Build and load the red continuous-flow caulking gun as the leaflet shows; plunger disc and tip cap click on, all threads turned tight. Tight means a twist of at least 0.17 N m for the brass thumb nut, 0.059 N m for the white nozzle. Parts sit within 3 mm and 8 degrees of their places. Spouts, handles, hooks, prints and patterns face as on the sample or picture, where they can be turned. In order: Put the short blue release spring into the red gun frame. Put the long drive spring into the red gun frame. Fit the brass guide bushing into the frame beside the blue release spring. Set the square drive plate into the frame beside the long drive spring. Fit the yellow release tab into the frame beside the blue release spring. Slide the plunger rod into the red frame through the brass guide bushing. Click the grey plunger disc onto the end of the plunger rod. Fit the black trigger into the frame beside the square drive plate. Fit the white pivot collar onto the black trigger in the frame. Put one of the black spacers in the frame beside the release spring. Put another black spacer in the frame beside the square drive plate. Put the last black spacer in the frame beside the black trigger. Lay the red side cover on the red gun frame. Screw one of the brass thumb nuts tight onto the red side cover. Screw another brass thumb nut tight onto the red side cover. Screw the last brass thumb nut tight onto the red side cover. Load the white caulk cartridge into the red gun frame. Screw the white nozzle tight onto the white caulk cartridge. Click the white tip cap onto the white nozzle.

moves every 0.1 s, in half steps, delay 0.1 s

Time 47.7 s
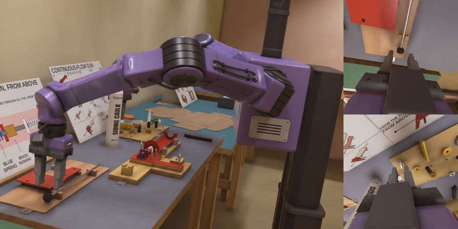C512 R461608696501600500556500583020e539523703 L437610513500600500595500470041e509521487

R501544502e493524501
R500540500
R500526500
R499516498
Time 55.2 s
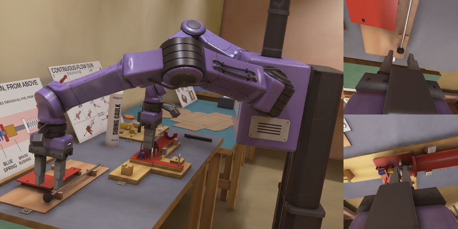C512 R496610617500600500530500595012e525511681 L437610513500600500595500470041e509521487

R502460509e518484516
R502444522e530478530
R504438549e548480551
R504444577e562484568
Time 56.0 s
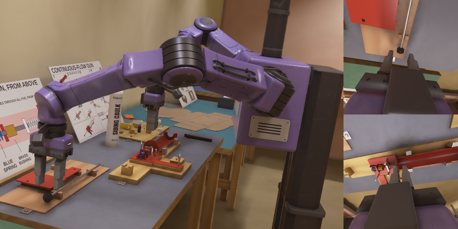C512 R496596633500600500530500595019e539507697 L437610513500600500595500470041e509521487

R481494625e570536562
R474498625e563536551
R469502625e553536542
R463504624e541534531
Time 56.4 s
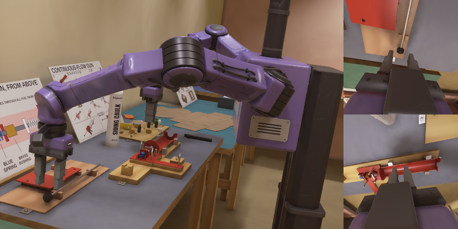C512 R494594653500600499530501595019e552513708 L437610513500600500595500470041e509521487

R458506621e529530523
R453508619
R449512617
R446514617
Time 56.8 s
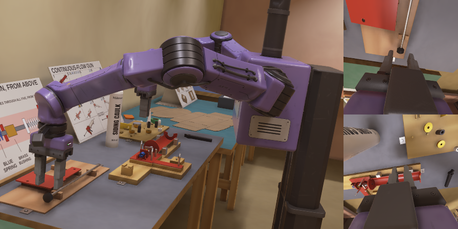C512 R487595674500600499530501595019e558518713 L437610513500600500595500470041e509521487

R441516617
R437520615e470516491
R434524612e457518486
R434530609e451520481
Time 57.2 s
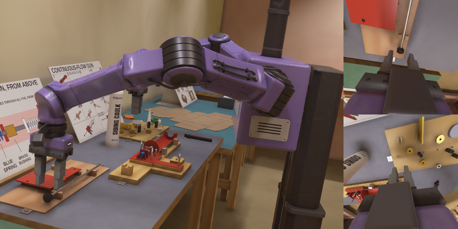C512 R477598694500600499530501595019e556521712 L437610513500600500595500470041e509521487

R438540601e445526478
R445546587
R459546563
R472538541
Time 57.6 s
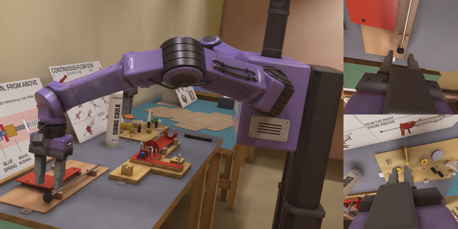C512 R467604711501600499530500595019e547525709 L437610513500600500595500470041e509521487

R485524520
R494510508
hold
hold
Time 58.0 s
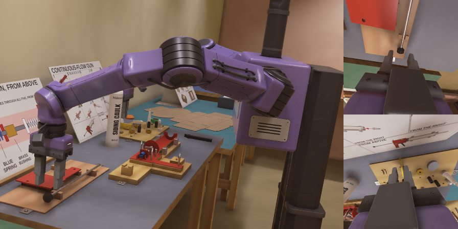C512 R463609717500600500530500595019e543528707 L437610513500600500595500470041e509521487

R500508500
R501516502
R501532502
R501542502
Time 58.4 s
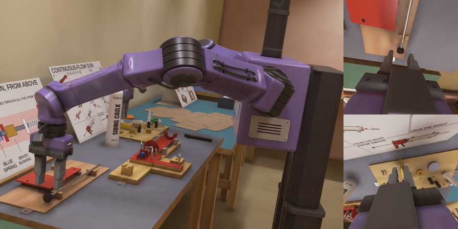C512 R463610717500600500530500595019e542528707 L437610513500600500595500470041e509521487

R500544500
R500540500
R500526500
R500516500
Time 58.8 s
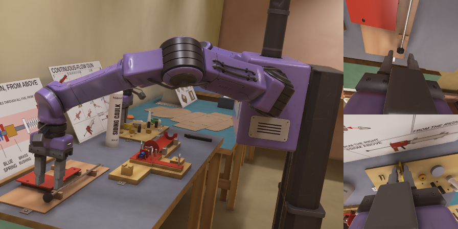C512 R463618717500600500530500595019e541531706 L437610513500600500595500470041e509521487

R500506500
hold
hold
R502500499500500500481
hold
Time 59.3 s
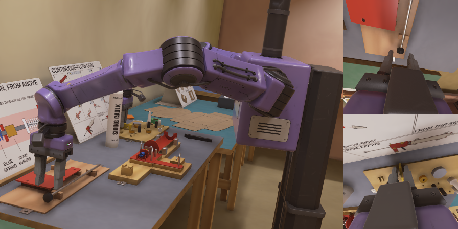C512 R463619717500600500530500595019e540532706 L437610513500600500595500470041e509521487

hold
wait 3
R500490500
R502480499
R505458491
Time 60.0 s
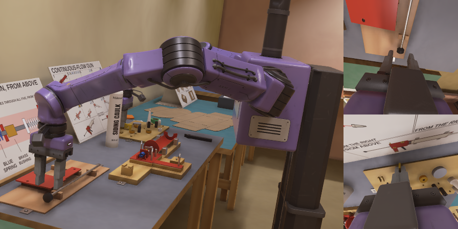C512 R463619717500600500530500595004e540532706 L437610513500600500595500470041e509521487

R512438477e526474515
R524422454
R535420432
R545428410
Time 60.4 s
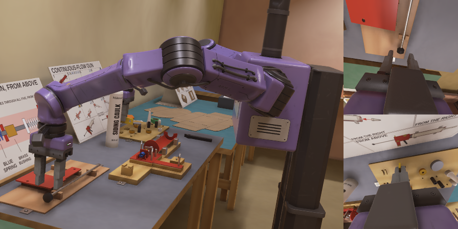C512 R465610713500600500530500595004e545527708 L437610513500600500595500470041e509521487

R552440394
R556452386e540474514
R555460382e530478509
R552468378e517480502
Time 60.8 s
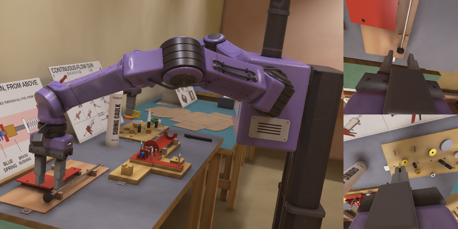C512 R473599697499600501530500595004e553521711 L437610513500600500595500470041e509521487

R548474377e503476495
R544480375e493472488
R541482375e481470480
R537488373e470468473
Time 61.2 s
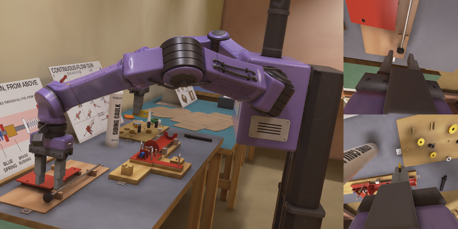C512 R481594677499600501530500595004e555517711 L437610513500600500595500470041e509521487

R533490371e459466464
R526494369e448462453
R519496367e440464443
R512500368e432468434
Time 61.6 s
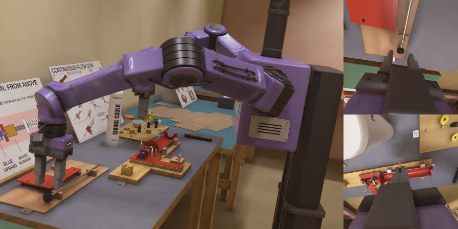C512 R487592655500600501530500595004e549511705 L437610513500600500595500470041e509521487

R505504368e429474427
R498510369e425480416
R492516369e426488408
R485524369e425498401
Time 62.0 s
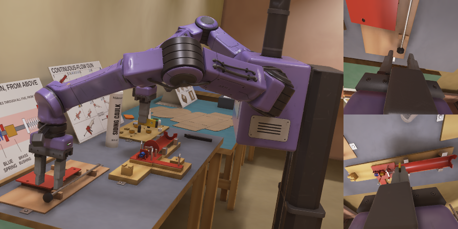C512 R488593633500600501530499595004e537506693 L437610513500600500595500470041e509521487

R481534373e429510398
R477546384e434524402
R477556400e443534412
R481554427
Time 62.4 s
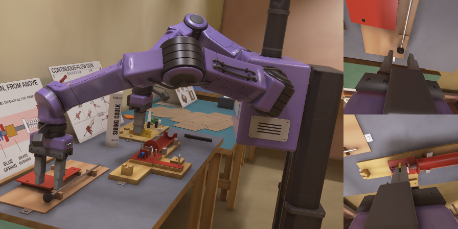C512 R485598612500600501530499595004e524506676 L437610512500600500595500470041e509521487

R487544456
R493526480
hold
R500504497
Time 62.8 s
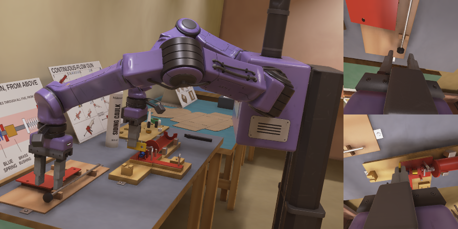C512 R483606602500600500530500595004e518511667 L437610512500600500595500470041e509521487

hold
hold
hold
R500504500 L500508500
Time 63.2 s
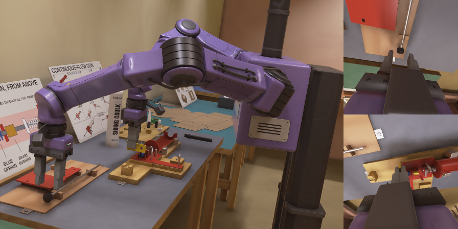C512 R483606602500600500530500595004e518511666 L437610513500600500595500470041e509521487

R501508502499500498500 L500516500
R501512504 L500532500
R499512506 L500544500
R502510509 L500544500
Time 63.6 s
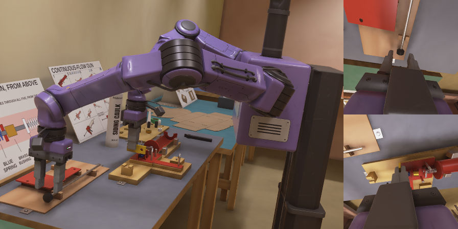C512 R483608602500600500530500595004e518512666 L437614513500600500595500470041e509522487

R503506510 L501536502
R505504509 L501522502
R502502506 L501514502500500500460
R500504503 L500506500
